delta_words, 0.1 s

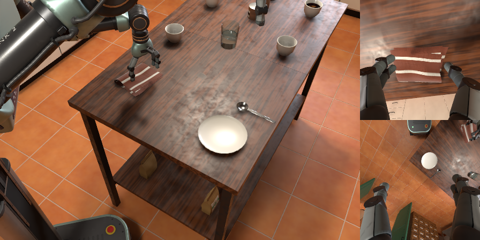R 134 360 638, 0 100 0, -21 0 98, 126, tips 0 -75 146, 12 74 147, -12 74 147. L -151 875 1010, -1 100 -1, -71 -1 -71, 102, tips 0 60 145, 12 -59 147, -12 -59 147. Camera 951, -1 76 65, 100 1 0

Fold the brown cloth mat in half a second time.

R right 0 L right 7 down 10 near 4 cw 3 open 1t500500500i500500500m500500500
